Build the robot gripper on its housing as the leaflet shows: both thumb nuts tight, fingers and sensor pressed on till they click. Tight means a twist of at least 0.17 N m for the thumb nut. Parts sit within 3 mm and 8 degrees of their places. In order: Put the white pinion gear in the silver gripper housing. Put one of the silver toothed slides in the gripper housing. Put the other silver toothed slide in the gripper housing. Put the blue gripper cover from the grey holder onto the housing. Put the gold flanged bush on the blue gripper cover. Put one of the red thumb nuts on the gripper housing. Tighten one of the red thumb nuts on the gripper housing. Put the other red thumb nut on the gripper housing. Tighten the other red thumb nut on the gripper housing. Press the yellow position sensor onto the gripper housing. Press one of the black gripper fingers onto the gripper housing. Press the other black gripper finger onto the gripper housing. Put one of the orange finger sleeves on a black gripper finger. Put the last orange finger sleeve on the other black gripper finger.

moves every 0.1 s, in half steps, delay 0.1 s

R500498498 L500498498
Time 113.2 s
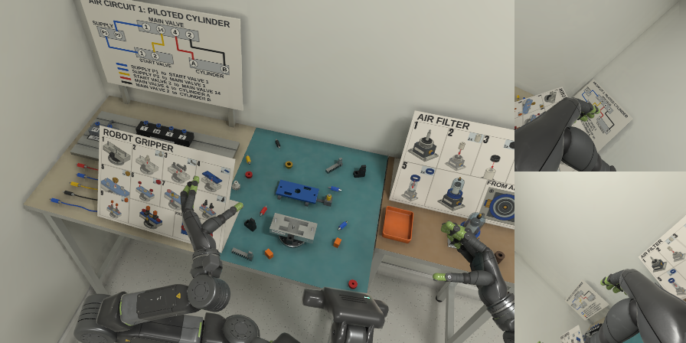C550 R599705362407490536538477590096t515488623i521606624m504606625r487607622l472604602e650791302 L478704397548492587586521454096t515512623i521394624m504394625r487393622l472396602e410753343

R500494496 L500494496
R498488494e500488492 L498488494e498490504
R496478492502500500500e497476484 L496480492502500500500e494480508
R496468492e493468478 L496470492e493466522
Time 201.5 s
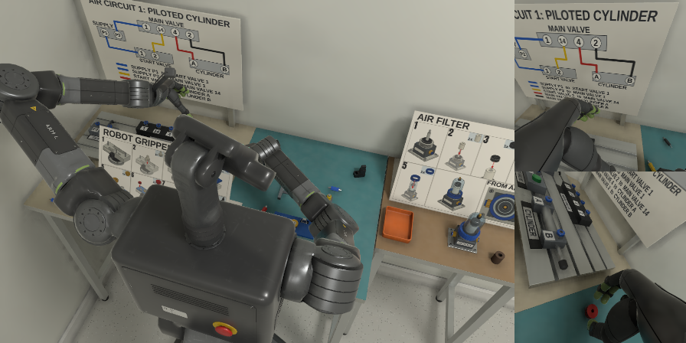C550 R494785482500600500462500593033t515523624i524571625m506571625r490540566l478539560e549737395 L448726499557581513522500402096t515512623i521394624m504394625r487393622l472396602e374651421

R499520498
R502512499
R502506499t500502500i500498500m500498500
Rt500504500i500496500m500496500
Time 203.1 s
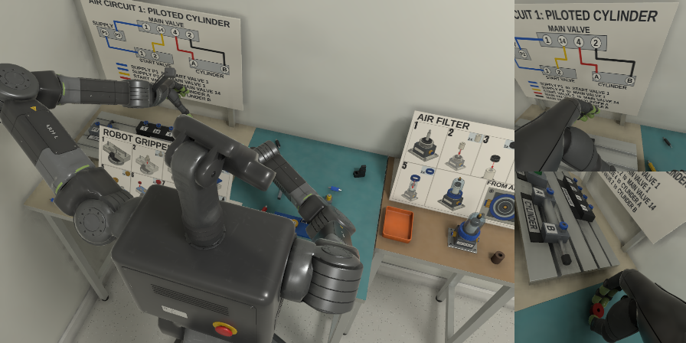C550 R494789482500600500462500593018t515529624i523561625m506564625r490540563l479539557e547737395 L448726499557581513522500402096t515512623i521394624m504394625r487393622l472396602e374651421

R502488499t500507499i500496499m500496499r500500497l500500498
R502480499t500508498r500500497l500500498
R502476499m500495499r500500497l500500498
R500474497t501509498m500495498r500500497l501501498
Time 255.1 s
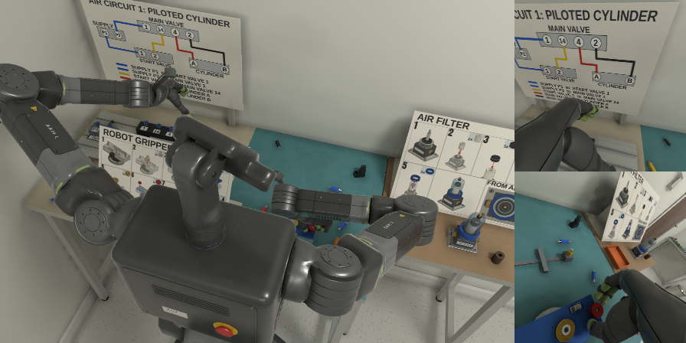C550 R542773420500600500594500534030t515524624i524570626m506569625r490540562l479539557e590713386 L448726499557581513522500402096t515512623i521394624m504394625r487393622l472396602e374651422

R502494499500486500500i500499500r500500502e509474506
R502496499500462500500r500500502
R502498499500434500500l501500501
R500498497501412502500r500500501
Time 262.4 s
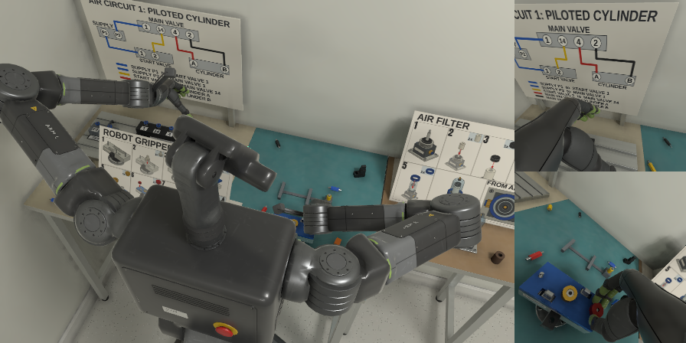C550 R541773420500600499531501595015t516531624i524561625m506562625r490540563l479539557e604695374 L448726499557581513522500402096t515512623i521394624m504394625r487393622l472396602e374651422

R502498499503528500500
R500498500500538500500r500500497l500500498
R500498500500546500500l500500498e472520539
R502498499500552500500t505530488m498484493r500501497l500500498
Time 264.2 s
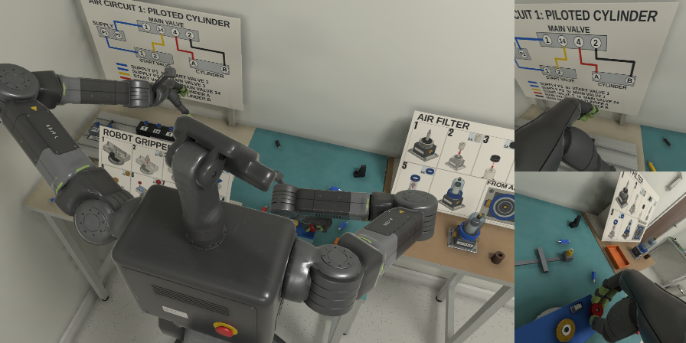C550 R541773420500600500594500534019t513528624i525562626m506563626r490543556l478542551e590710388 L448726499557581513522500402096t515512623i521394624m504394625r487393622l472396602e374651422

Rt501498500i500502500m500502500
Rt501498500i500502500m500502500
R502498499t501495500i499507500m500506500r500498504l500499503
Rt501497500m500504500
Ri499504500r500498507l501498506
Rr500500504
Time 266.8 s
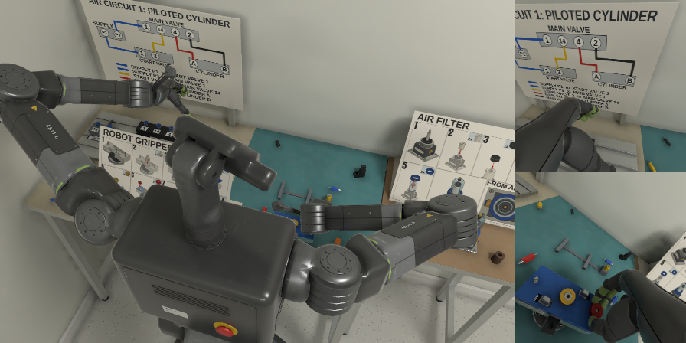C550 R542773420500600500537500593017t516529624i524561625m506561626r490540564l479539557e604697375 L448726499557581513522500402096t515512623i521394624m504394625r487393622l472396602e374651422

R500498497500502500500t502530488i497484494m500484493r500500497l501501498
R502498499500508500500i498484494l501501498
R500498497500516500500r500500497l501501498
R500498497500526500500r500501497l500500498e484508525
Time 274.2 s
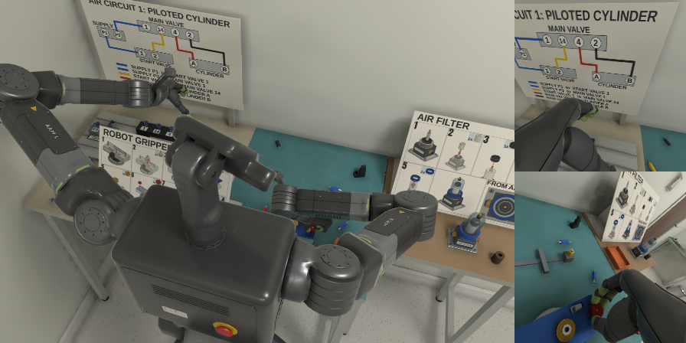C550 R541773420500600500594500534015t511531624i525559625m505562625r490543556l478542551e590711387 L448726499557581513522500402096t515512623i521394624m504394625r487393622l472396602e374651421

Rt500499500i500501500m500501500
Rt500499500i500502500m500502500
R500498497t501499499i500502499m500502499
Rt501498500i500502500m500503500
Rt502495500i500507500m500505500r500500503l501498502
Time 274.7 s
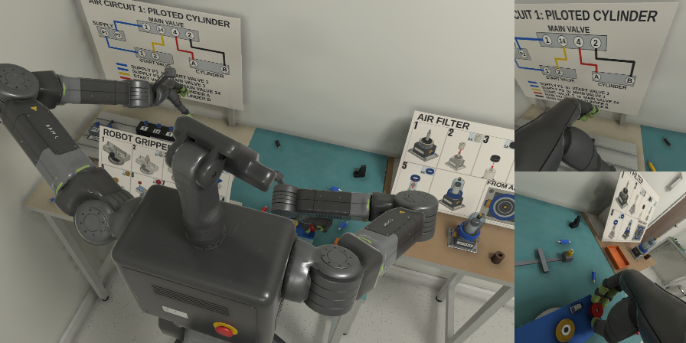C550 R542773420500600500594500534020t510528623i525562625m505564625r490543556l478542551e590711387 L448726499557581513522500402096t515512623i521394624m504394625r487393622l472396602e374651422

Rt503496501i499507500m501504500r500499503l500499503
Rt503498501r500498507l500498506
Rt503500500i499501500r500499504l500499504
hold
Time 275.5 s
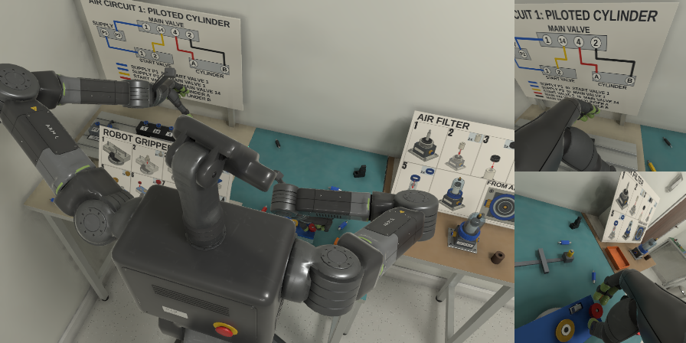C550 R541772420500600500591500540029t515525624i524568625m506569625r490541564l479539558e592709386 L448726499557581513522500402096t515512623i521394624m504394625r487393622l472396602e374651422

R502498496500412500500
R502498496500408500500
R500500497501418502500r500499501e546452448
R500500497501442502500
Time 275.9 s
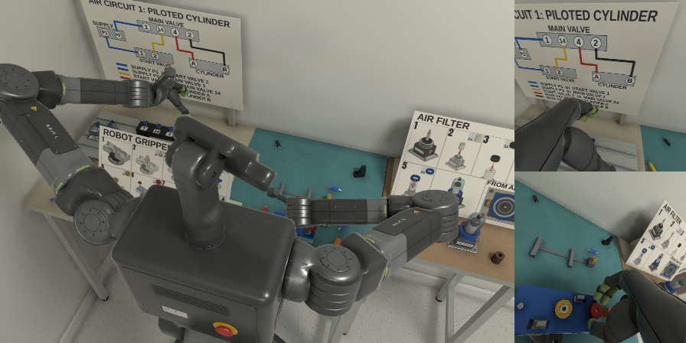C550 R542772420500600500549500587029t515525624i524568625m506569625r490541566l479539560e602699378 L448726499557581513522500402096t515512623i521394624m504394625r487393622l472396602e374651422

R500502497501472502500
Rt500504500i499496500m500495500
R500500500
Ri500496500m500495500
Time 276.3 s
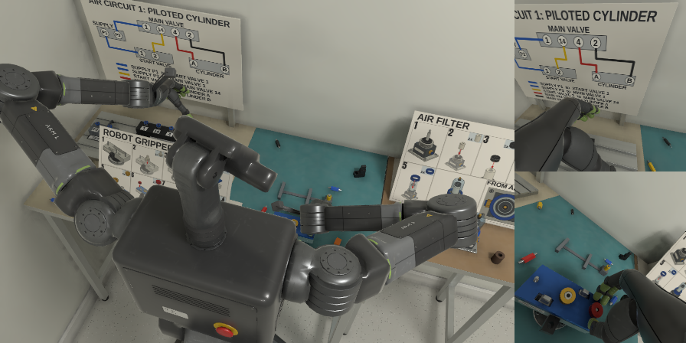C550 R541773420500600500537500593025t515527624i524566625m506566625r490540566l479539560e604697375 L448726499557581513522500402096t515512623i521394624m504394625r487393622l472396602e374651422

R502498499500500500500t500503500i500496500m500495500
Rt500498500i500496500m500495500
Ri500496500m500500499
Rt500501500i500499500m500499499
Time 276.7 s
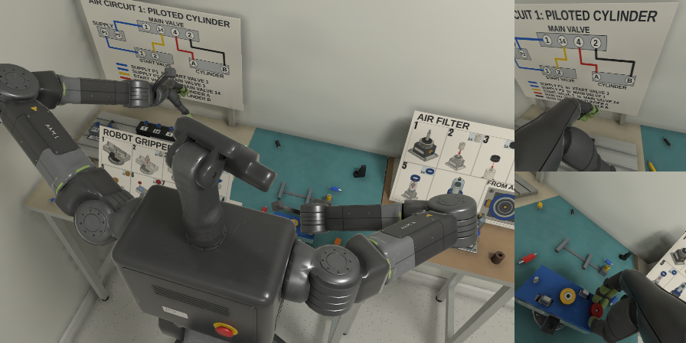C550 R542772420500600500537500593021t515526624i524561625m506562625r490540566l479539560e604697375 L448726499557581513522500402096t515512623i521394624m504394625r487393622l472396602e374651422

Rt501513497i499496498m500494497r500500499l500500499
Rt502522494i498491497m499489496r500500497l500500497
Rt502522493i498490496m499489495l501500497
R499498498500502500500m499489496r500500497
R500498497500508500500r500500497l501501498
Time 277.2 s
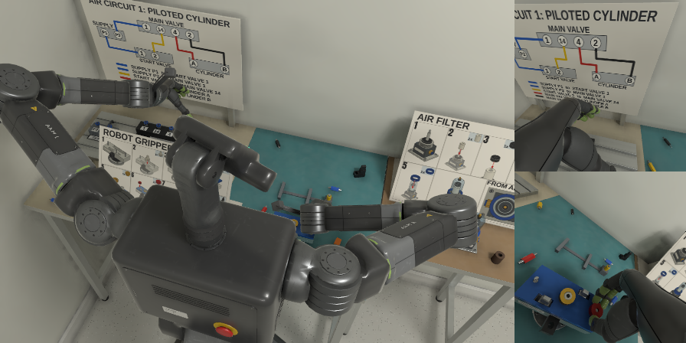C550 R542773420500600500537500593016t515530624i523561625m506561625r490540563l479539557e604697375 L448726499557581513522500402096t515512623i521394624m504394625r487393622l472396602e374651422

R500498497500516500500r500500497l500500498
R500498497500526500500r500500497l500500498
R502498499500536500500t503521493i499489497m500488495r500500497l500500498
R502498499500542500500t504524491i498488496m500486493l500501498
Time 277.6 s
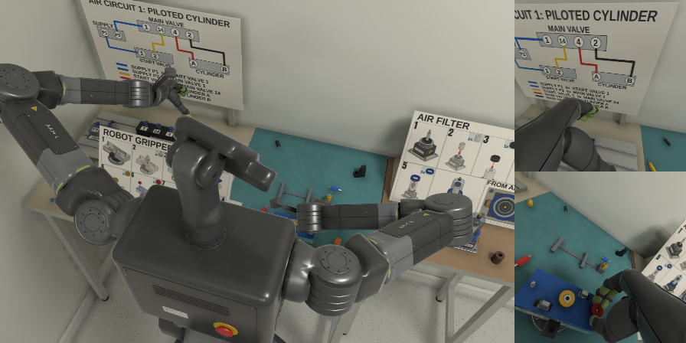C550 R541773420500600500550500587016t513530624i523561625m505561625r490540560l479540555e601700378 L448726499557581513522500402096t515512623i521394624m504394625r487393622l472396602e374651422

R500498497500546500500t506527490i498487496m500485493r500501498l500501498e474522532
R502498496500548500500t508529489i497488495m499484492l500501498
R502498496500548500500m499483492r499501499
R502498496499548498500t511529489r499501499
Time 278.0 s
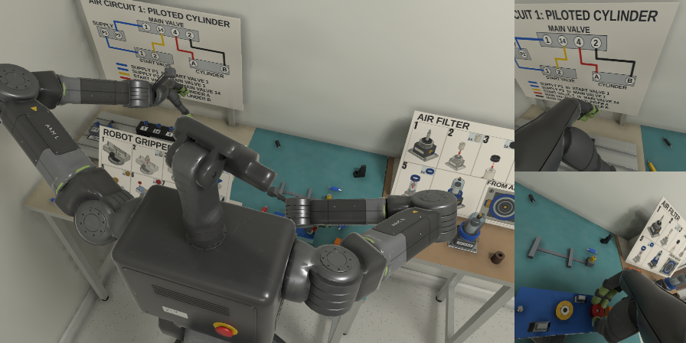C550 R541773420499600500577500564015t509530623i524559625m505561625r490541557l478541552e596705384 L447726499557581513522500402096t515512623i521394624m504394625r487393622l472396602e374651421

R502498496499548498500
R501498494500548500500t514529489r500501499l500501499e474524519
R499498498501538502500
R498498501500520500500i497485495r500502499
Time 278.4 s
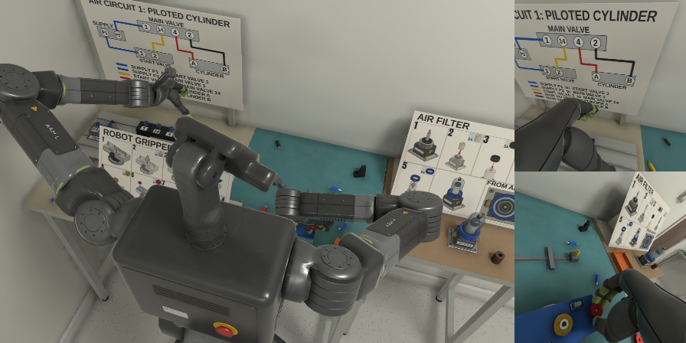C550 R542773419500600500592500539013t509531623i524561625m506559625r490542557l478542551e591710387 L448725498557581513522500402096t515512623i521394624m504394625r487393622l472396602e374651421

Rt515528489
hold
hold
Rt509515496i499492497m500493496
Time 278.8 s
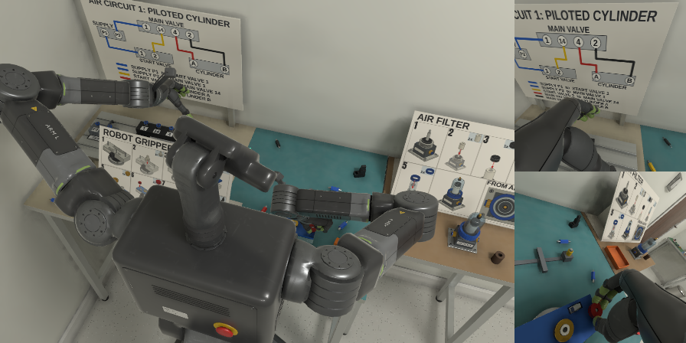C550 R542773419500600500594500534013t508531623i524561625m506559625r490543556l478542551e590711387 L448726499557581513522500402096t515512623i521394624m504394625r487393622l472396602e374651421

Rt499500500i500499500m500499500
Rt500499500i500501500m500501500
Rt501498500i499502500m500501500
R499498498t502498500i499502500m500502500
Rt501498500i500503500m500502500
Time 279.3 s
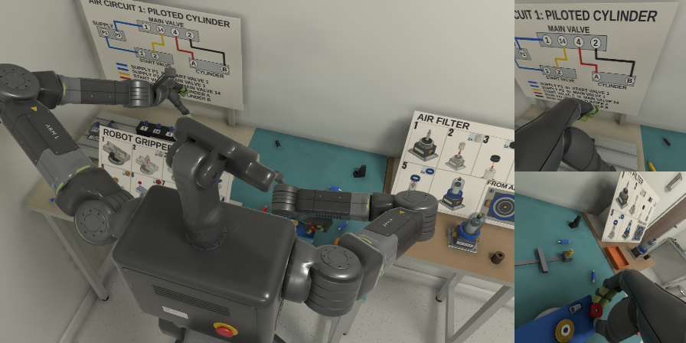C550 R542773420500600500594500534018t507529623i524563625m506562625r490543556l478542551e590711387 L448726499557581513522500402096t515512623i521394624m504394625r487393622l472396602e374651421

Rt504494501i500507500m500508500r500498503l500498503
Rt505496501i500507500m500508499r500499503l500499503
Rt505497501i500504500r500498506l501498505
Rt504500500m500501500r500500504
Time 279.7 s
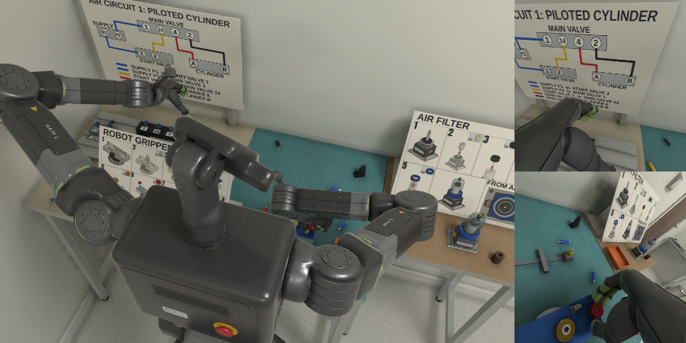C550 R541772420500600500594500534030t511524624i524570625m506570625r490542559l478541553e590711387 L448726499557581513522500402096t515512623i521394624m504394625r487393622l472396602e374651421

Ri500499500r500499503l500500503
Rr500500502l500500503
Rr500500502l500500502
R502496499r500500502
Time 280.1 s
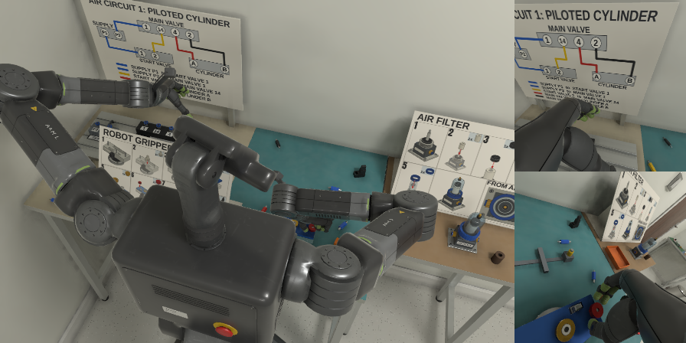C550 R541772420500600500594500534030t514524624i524569625m506570625r490541563l478540558e590711387 L448726499557581513522500402096t515512623i521394624m504394625r487393622l472396602e374651421

R502492499r500500502l500500501
R500484497e502484506
R500476497r500499501e501472512
R502466499l501499501e502458516
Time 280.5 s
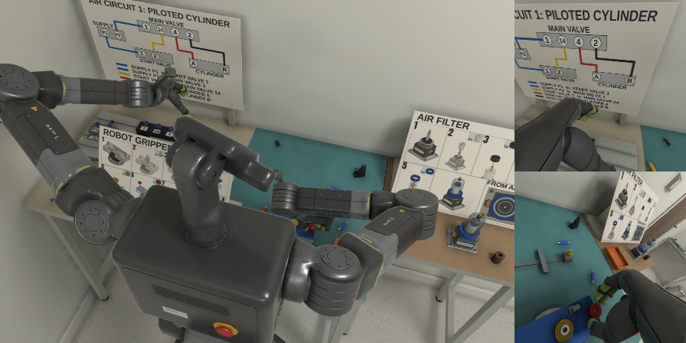C550 R541770420500600500594500534030t514524624i524569625m506570625r490541565l478540559e591708389 L448726499557581513522500402096t515512623i521394624m504394625r487393622l472396602e374651421

R502466499e504456515
R500468497e502460513
R500480497e503474508
hold
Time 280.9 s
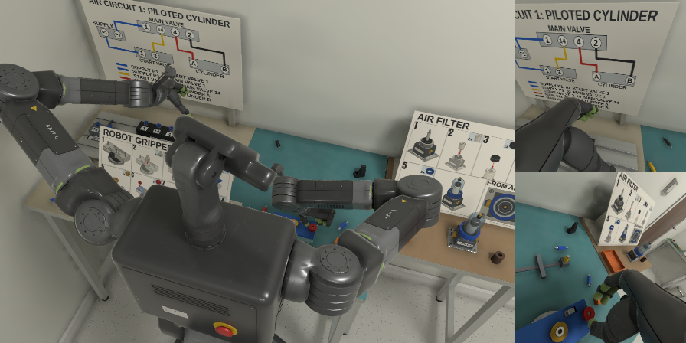C550 R541764420500600500594500534030t514524624i524569625m506570625r490540566l479539560e591700391 L448726499557581513522500402096t515512623i521394624m504394625r487393622l472396602e374651422

R502496496
hold
hold
R479494498494488509500t501498500i500502500m500501500e496476511
R453488498488472517500e493462518
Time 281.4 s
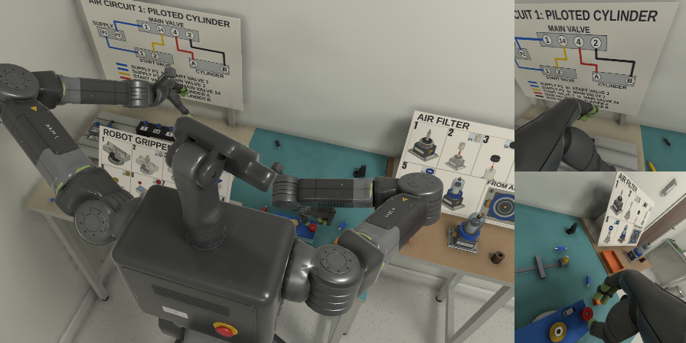C550 R541764420500600499594501535030t514524624i524569625m506570625r490540566l479539560e591698392 L448726499557581513522500402096t515512623i521394624m504394625r487393622l472396602e374651421

R428474497484454525500e494466515
R415466496483442530500e502472506
R414456495485434534500e509472498
R421450494491430534500e513476490
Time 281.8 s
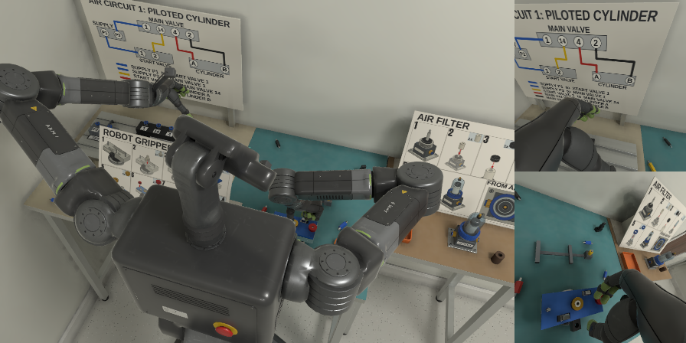C550 R525759418485598485575522563033t515522624i524571625m506571625r490540566l479539560e590692394 L448726499557581513522500402096t515512623i521394624m504394625r487393622l472396602e374651421

R435446494497430532500e522488479
R448444494503430530500
R461446494509434528500
R472450496515438526500
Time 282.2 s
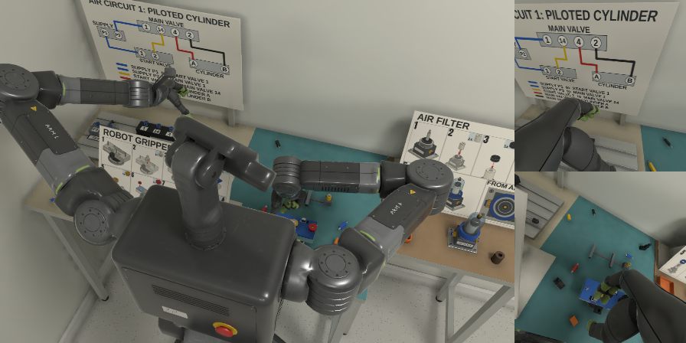C550 R512748417475593472530535589033t515522624i524571625m506571625r490540566l479539560e595689389 L448726499557581513522500402096t515512623i521394624m504394625r487393622l472396602e374651421

R487458500518444524500
R500464500521448522500
R513474500524452519500
R523484500525456516500
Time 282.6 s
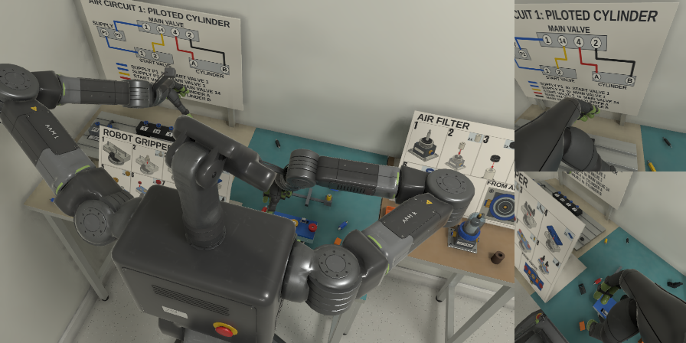C550 R509740417472592473488525596033t515522624i524571625m506571625r490540566l479539560e603689379 L448726499557581513522500402096t515512623i521394624m504394625r487393622l472396602e374651421

R536498498525462514500
R546508498527468510500
R557522492528474507500
R566536488525478504500
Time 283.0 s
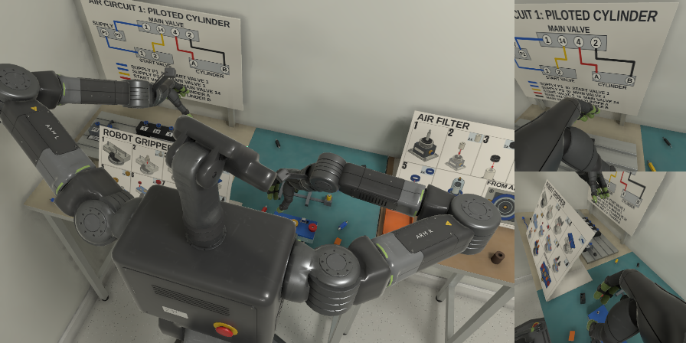C550 R518741417469594484460503592033t515522624i524571625m506571625r490540566l479539560e611692362 L448726499557581513522500402096t515512623i521394624m504394625r487393622l472396602e374651421

R576552478524482499500e523502398
R583562471522486496500
R589572459518488491500
R590578447515490486500
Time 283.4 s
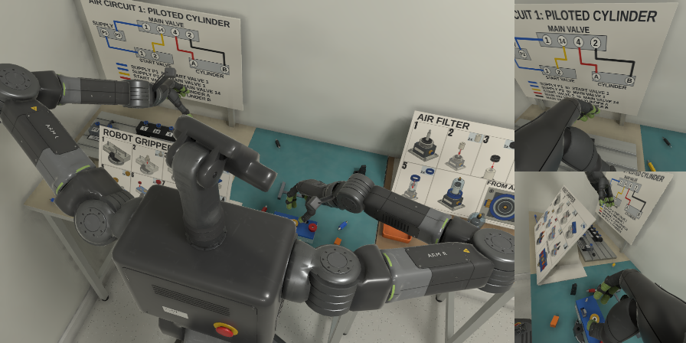C550 R533751414471596494451491587033t515522624i524571625m506571625r490540566l479539560e615692341 L448725498557581513522500402096t515512623i521394624m504394625r487393622l472396602e374651422

R588576437511492484500
R584574429507494482500
R581570422506494481500
R578566417503494478500
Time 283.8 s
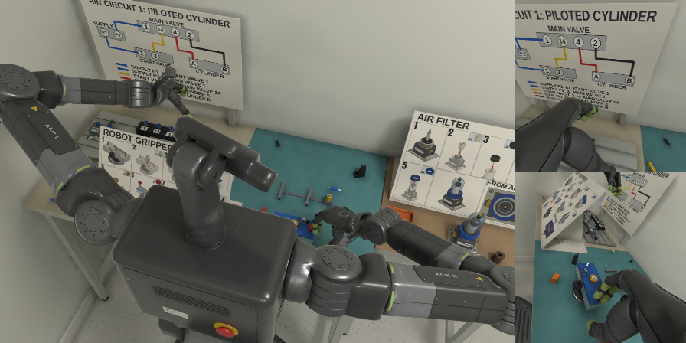C550 R553769400484599501445491583033t515522624i524571625m506571625r490540566l479539560e615689323 L448725498557581513522500402096t515512623i521394624m504394625r487393622l472396602e374651422

R571554417502494479500
R560544423498494481500
R546532438498494484500
R530522457497496490500
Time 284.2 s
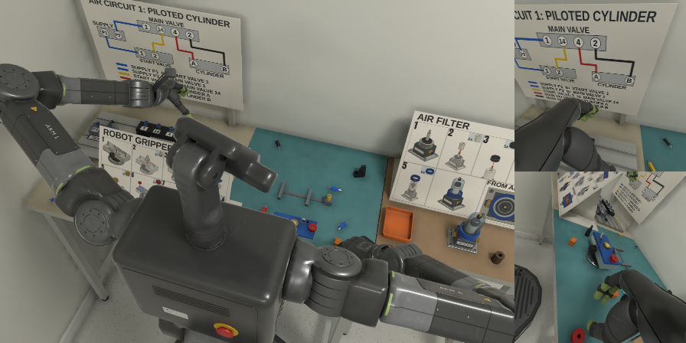C550 R566778386496600501441497581033t515522624i524571625m506571625r490540566l479539560e612685311 L448725498557581513522500402096t515512623i521394624m504394625r487393622l472396602e374651422

R516510478498498494500
hold
hold
hold
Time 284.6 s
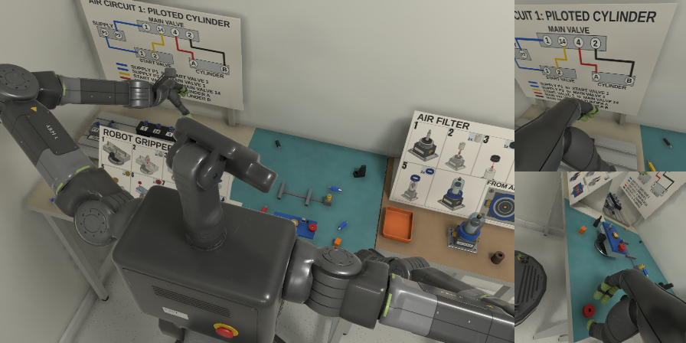C550 R569780382500600500440500580033t515522624i524571625m506571625r490540566l479539560e612684309 L448725498557581513522500402096t515512623i521394624m504394625r487393622l472396602e374651422

hold
hold
R500498503
R498498504
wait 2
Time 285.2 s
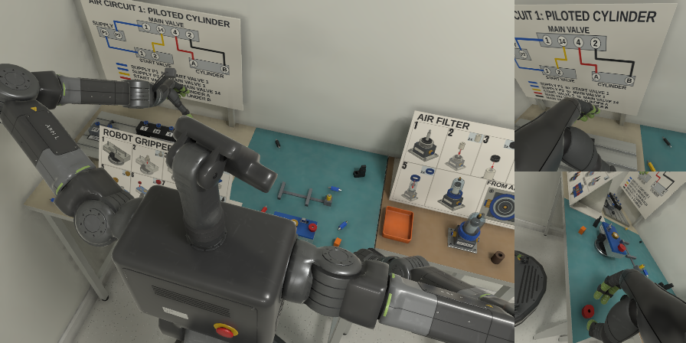C550 R569780382500600500440500580033t515522624i524571625m506571625r490540566l479539560e612684310 L448725498557581513522500402096t515512623i521394624m504394625r487393622l472396602e374651422

hold
R498510501
R497520502
R498530504499498498500
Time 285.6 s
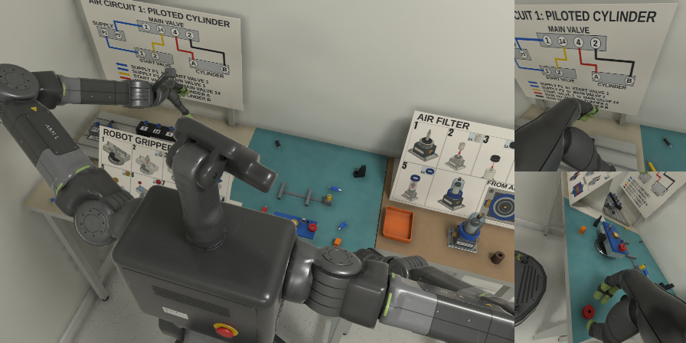C550 R569782382500600500440500580033t515522624i524571625m506571625r490540566l479539560e612685311 L448725498557581513522500402096t515512623i521394624m504394625r487393622l472396602e374651422

R498532504
R497528502
R498520501
R500512500
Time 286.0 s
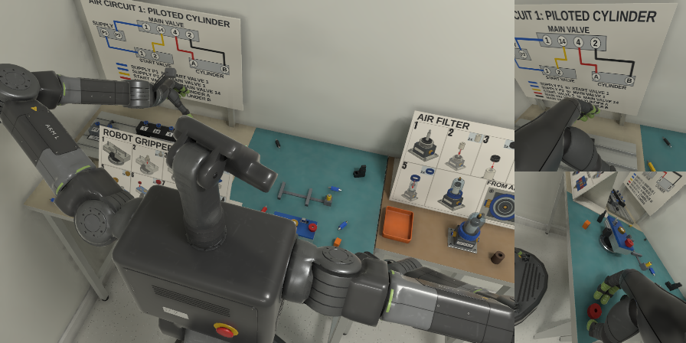C550 R568788383500600500439500580033t515522624i524571625m506571625r490540566l479539560e613688315 L448725498557581513522500402096t515512623i521394624m504394625r487393622l472396602e374651422

R500506500t500502500i500497500m500497500
R500502500t500505500i500495500m500495500
Ri500495500m500495500
Rt500504500i500495500m500495500
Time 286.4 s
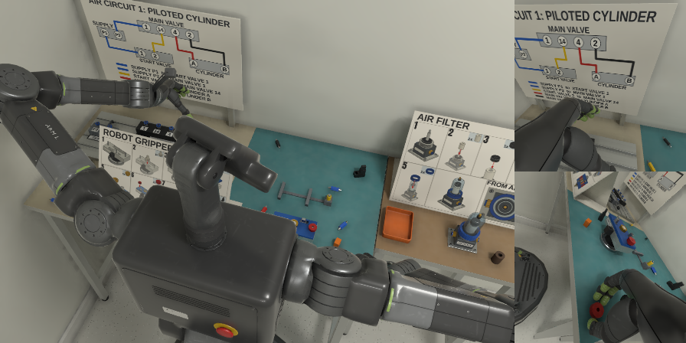C550 R568789383500600500439500580025t515526624i524567625m506566625r490540566l479539560e613689316 L448725498557581513522500402096t515512623i521394624m504394625r487393622l472396602e374651422

Rt500503500i500495500m500495500
Rt500503500i500495500m500495500
Rt500504500i500494500m500497500
Rt500499500i500496500m500501500
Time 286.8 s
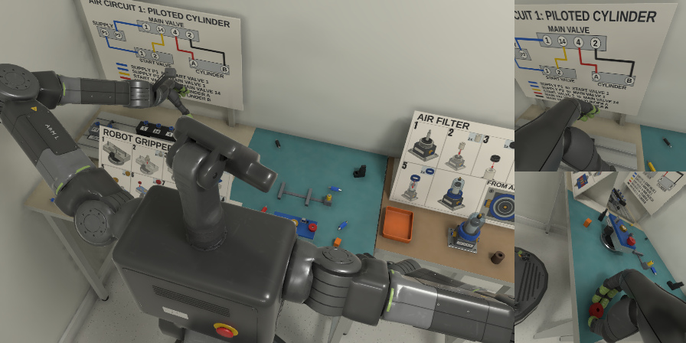C550 R568789383500600500439500580019t515528625i524562626m506562626r490540566l479539560e613689316 L448725498557581513522500402096t515512623i521394624m504394625r487393622l472396602e374651422

Rt500504499i499498499m500498499l500500499
Rt500509498i499497498m500495498r500501498l500500498
Rt500508498i499498498m500496498r500500497l501500497
R500494500t501508498r500500497
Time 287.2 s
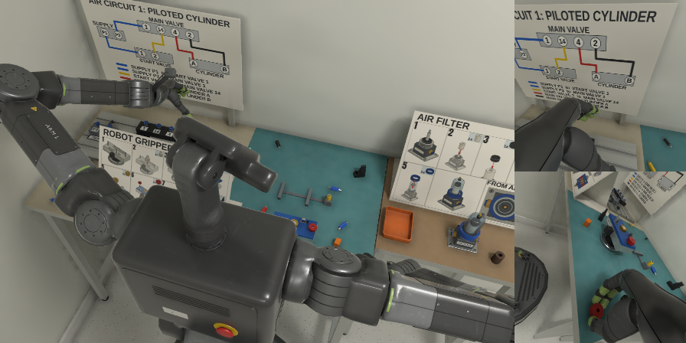C550 R568789383500600500439500580018t515528624i524561625m506562625r490540564l479539558e613689316 L448725498557581513522500402096t515512623i521394624m504394625r487393622l472396602e374651422

R498488501i500497499r500500497l501501497
R498482501m500496499r500500497
R498478501r500500497l500500498
R500476500i499496499r500500497l500500498
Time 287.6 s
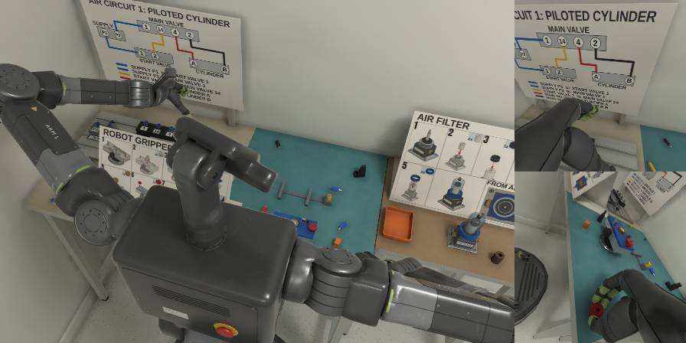C550 R568786383500600500439500580018t516529624i524561625m506562625r490540560l479540555e613687314 L448725498557581513522500402096t515512623i521394624m504394625r487393622l472396602e374651422

R500476500
R500484500
Rr500501498l500501498
hold
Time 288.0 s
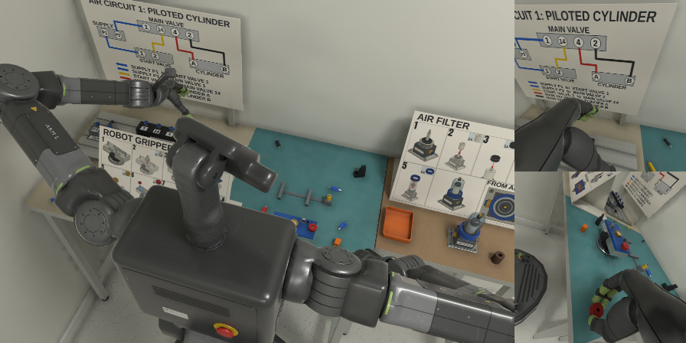C550 R568783383500600500439500580018t516529624i524561625m506562625r490541558l479540552e613686312 L448725498557581513522500402096t515512623i521394624m504394625r487393622l472396602e374651422

hold
Rr499502499l500501499
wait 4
R497490502500494500500
R492476509500484500500
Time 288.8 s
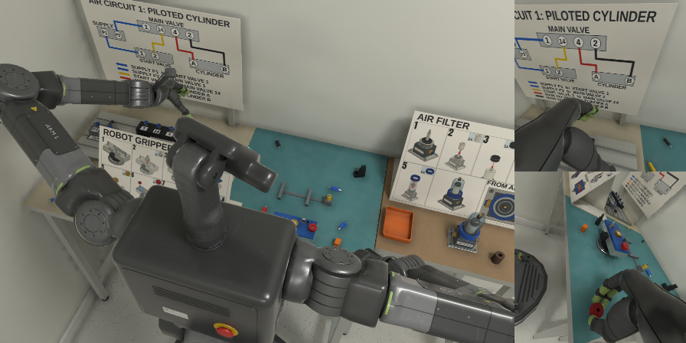C550 R568783383500600500439500579018t516529624i524561625m506562625r490542556l478541551e613686312 L448725498557581513522500402096t515512623i521394624m504394625r487393622l472396602e374651422

R477460522500470500500
R459450536500456500500
R444448549501444502500
R436450558501440502500e517522587
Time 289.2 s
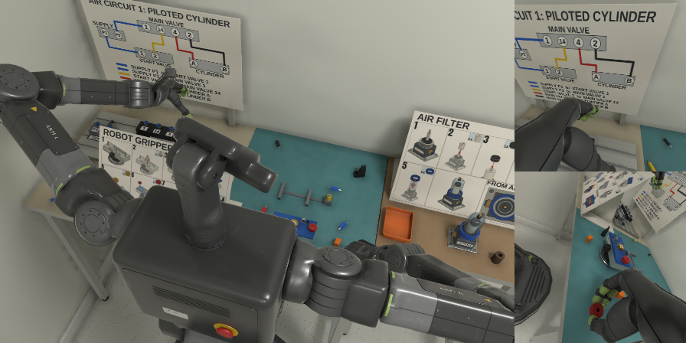C550 R562775388500600500422500563018t516529624i524561625m506562625r490542556l478541551e614688318 L448725498557581513522500402096t515512623i521394624m504394625r487393622l472396602e374651422

R430456563500438500500
R428460564500438500500t500508498
R427466562500438500500t500509498m500495498
R428468564500438500500t500510498i499495499r500501499
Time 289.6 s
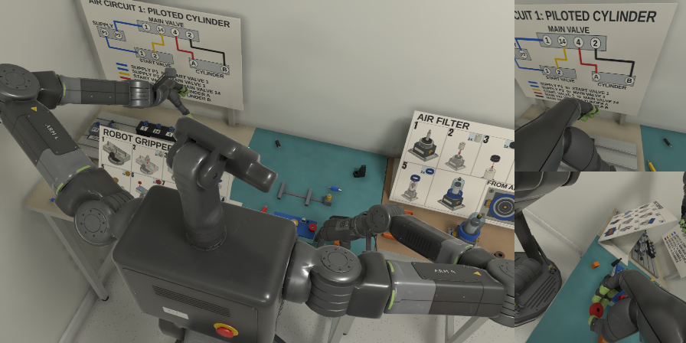C550 R546766402500600501402500518017t515529624i524561625m506562625r490542556l478541551e615693343 L448725498557581513522500402096t515512623i521394624m504394625r487393622l472396602e374651422

R426472565501438502500t501511497m500494498
R425476566501440502500e456512645
R424484565500440500500e444508642
R425488564500438500500e430510637
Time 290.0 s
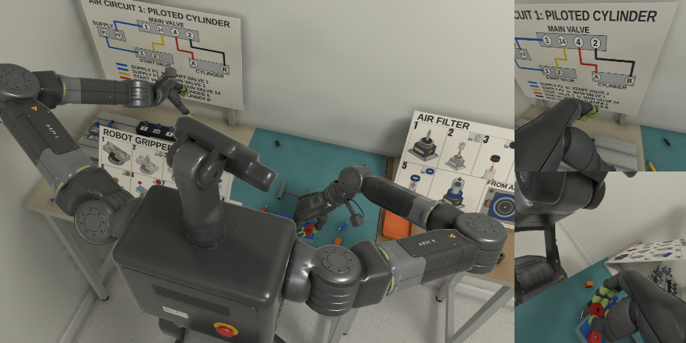C550 R532761413499600501402499479017t516530624i524561625m507562626r490543556l478542551e606695372 L448726499557581513522500402096t515512623i521394624m504394625r487393622l472396602e374651422

R430500560501442502500e421516621
R436510555501446502500
R452522539503456500500
R468530524502464499500
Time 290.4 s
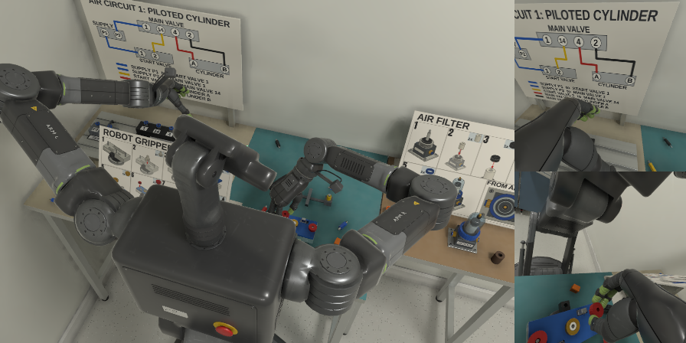C550 R517763426498600500421499439017t516530624i524561626m507562626r490543556l478542551e590699393 L447726499557581513522500402096t515512623i521394624m504394625r487393622l472396602e374651421

R486530511500476500500
R495526504500482500500
hold
R500504497
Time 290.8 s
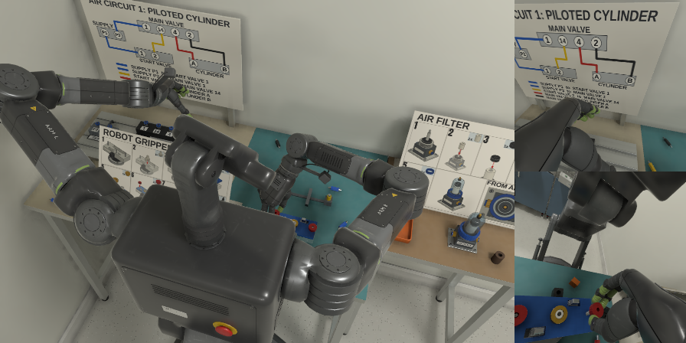C550 R514768428499600500430499429017t516530624i524561626m507562626r490543556l478542551e584702397 L448726499557581513522500402096t515512623i521394624m504394625r487393622l472396602e374651421

hold
hold
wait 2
R504498495
hold
